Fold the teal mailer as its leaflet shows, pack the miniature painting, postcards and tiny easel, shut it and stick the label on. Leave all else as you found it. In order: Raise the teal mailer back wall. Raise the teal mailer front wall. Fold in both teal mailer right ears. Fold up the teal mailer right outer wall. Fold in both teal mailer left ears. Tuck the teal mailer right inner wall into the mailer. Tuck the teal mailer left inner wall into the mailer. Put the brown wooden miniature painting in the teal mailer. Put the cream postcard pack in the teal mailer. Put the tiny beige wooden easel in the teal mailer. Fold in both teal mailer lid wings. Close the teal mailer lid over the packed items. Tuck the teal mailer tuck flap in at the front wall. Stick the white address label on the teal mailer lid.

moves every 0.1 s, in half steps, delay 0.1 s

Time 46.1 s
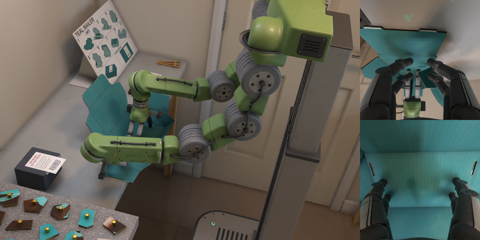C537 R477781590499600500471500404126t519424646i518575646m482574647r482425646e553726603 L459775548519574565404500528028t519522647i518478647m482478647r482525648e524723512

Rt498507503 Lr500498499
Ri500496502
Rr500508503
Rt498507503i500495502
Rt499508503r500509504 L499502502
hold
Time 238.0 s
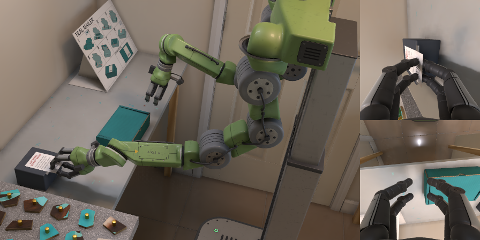C537 R490753616478598500469493405029t519478647i518523647m482523646r482477647e577713602 L412765524417550524548587486000t518504645i518490645m482490646r482504645e540722506

R500498500 L506496498
R498498501497498499500m500499500r500501500 L509488497t500493497
R494496500 L513480496i500514494r500488494
R492494501497498499500i500499500 L520468496
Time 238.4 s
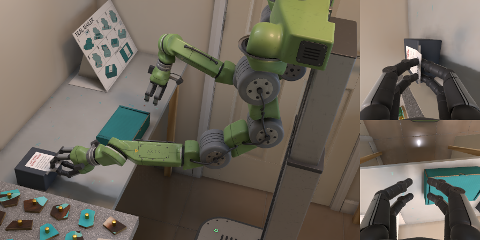C537 R489754616479598499470492405029t519478647i518523647m482523646r482477647e576712602 L412764524417550524548586486000t518503645i518491646m482491646r482503644e541722506

R490494501495496497500 L516456497i500514493
R484494503492494496500t500501500r500501500 L511450496
R478494503492494496500i500499500m500499500 L511442496
R476494504491496497500t500502500i500499500m500498500r500502500 L512438498
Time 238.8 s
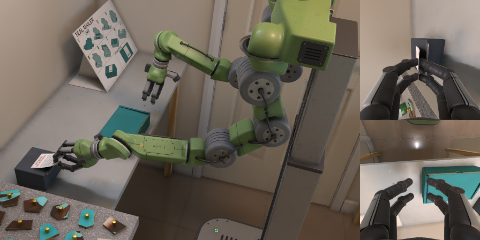C537 R486752616481598494473489404028t519478647i518522647m482522646r482478647e572711603 L415754523417550524548586486000t518503645i518491645m482491645r482503644e544720506

R478494503491494497500t500504499i500495499m500495499r500506499 L513452502
R478494503491494497500t500502500i500498500m500498500r500502500 L514470510
R476492504491494497500t500504499i500495499m500496499r500505499 L521484539499500498500
R476492504491494497500t500499500i500501500m500501500r500499500 L530494572499502496500
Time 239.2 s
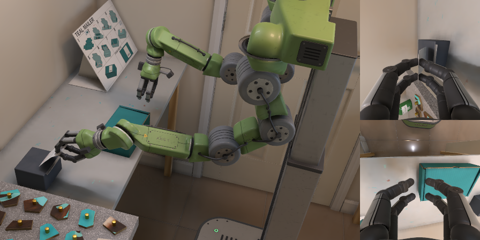C537 R480751617485598485477482404021t519481646i518519646m482519646r482482646e562707607 L419745527417551524549586486000t518503645i518491645m482491645r482503644e548717506

R478494505491494497500t500499500i500501500m500500501 L535496592498502494500
R482494504491494499500t500499501i500501501r500499501 L535498600498502494500
R484494503493496498500 L536496602498502494500
R486496503493496498500t500501500m500499500r500501500 L537500599498502494500
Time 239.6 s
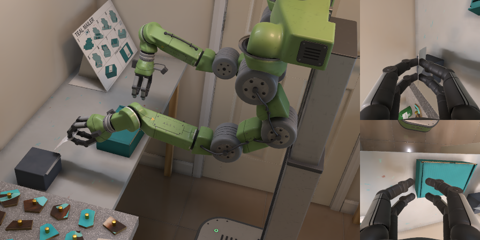C537 R475750618488597479480477405023t519481647i518519646m482519647r482481647e557704609 L425745545419554524552584484000t518503645i518491645m482491645r482503644e550716508

R484494501494496500500i500499500 L535498598498502494500
R484494501494496500500t500501499m500498499r500502499 L535498600500502494500
R484496501493496498500t500501500i500499500m500499500r500501500 L537496599501502496500t500494497i500514493r500490495
R482494502493496498500t500499500 L540498596
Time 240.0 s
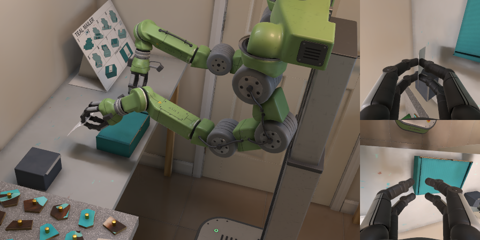C537 R471749618490596473483472406020t519482646i518518647m482518646r482483646e550701612 L434745570422558524556581483000t518503645i518492645m482491645r482503644e548715514

R480494503493496498500t500503499i500494498m500494498r500505498 L547498585
R480494504491494499500t500502500i500498500m500499500r500501500 L559500569
R482494502491494499500t500503499i500495498m500495498r500505498 L579500554501502504500
R485494501493496498500t500500501i500501501m500501501r500499501 L594500542503502508500
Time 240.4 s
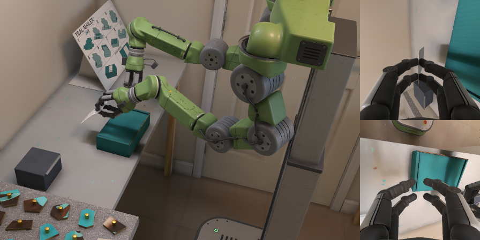C537 R467749619493594467486467407015t519484646i518515646m482515646r482485646e545698614 L444745585422558524555582483000t518503645i518492645m482491645r482503644e549715517

R489494499496498499500t500502499i500496499m500497499r500503499 L601500532503500509500
R492494501496498499500t500500501i500502501m500502501r500498501 L599500524505500509500
R494496500r500498501 L581502515504500507500
R494498500t500499501 L555502507502500506500
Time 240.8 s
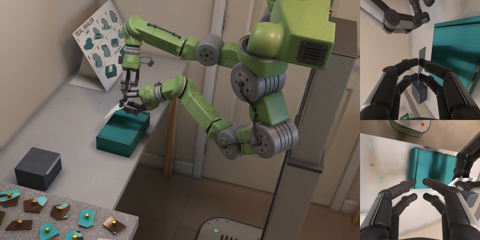C537 R464748619495593463487463408013t519485646i518514646m482514646r482486646e541695617 L465745591419552526550585485000t518503645i518492645m482491645r482503644e557717511

L528500503
hold
L502500499
hold
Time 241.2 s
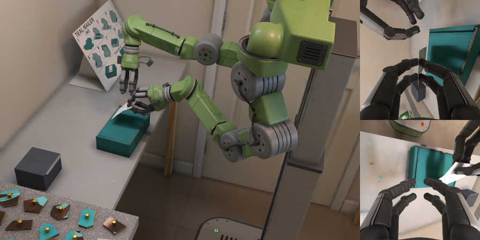C537 R463748619495593463487463408016t519484647i518516646m482516646r482484647e540695617 L470745592418550526548586485000t518503645i518492645m482491645r482503644e560718509

hold
hold
R503498497
hold
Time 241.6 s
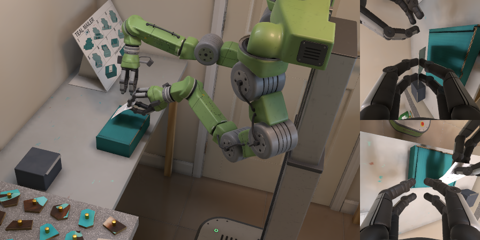C537 R464748619495593463487463408016t519484647i518516646m482516646r482484647e540695617 L470745592418550526548586485000t518503645i518492645m482491645r482503644e560718508

hold
Lt500495498i500515493m500515493r500491496
hold
hold
L500502500500502500500
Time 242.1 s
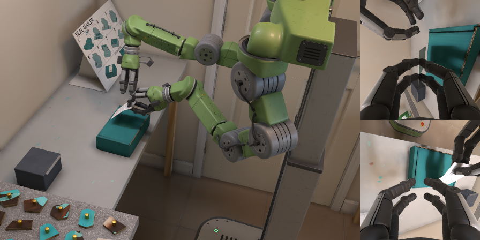C537 R464748619495593463487463408016t519484647i518516646m482516646r482484647e540695617 L470745592418550526548586485000t518504645i518492645m482492645r482503644e560718508

L497508499499502498500
L496516499499502496500
L494520500499502496500
L497522499499502496500
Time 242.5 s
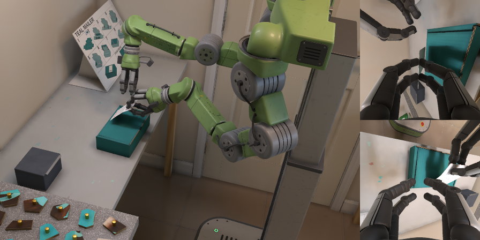C537 R464748619495593463487463408016t519484647i518516646m482516646r482484647e540695617 L469748592419552527549585484000t518504645i518492645m482492645r482503644e559718509

R501498497 L506520498499502496500
R499500485 L513522496
R494502470 L517524494499500498500
R487506447 L515522493
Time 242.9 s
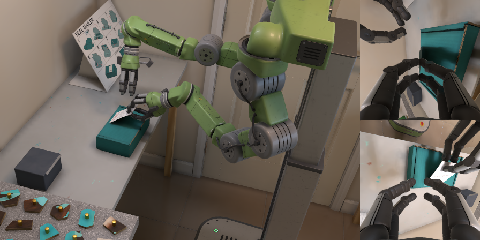C537 R463748617495593463487463408016t519484647i518516646m482516646r482484647e540695616 L471753592420554527551584482000t518504645i518492645m482492645r482503644e559719509

R478510427 L511524494
R476514415 L507528496
R477516417 L506528498
R483518436 L506524498
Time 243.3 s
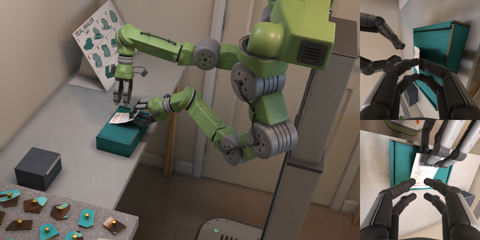C537 R458751601495593463487463408016t519484647i518516646m482516646r482484647e538696610 L472759591420554527552584482000t518504645i518492645m482492645r482503644e560720507

R491518459 L504518499
R497522480 L502510499
R502526493
R504528501
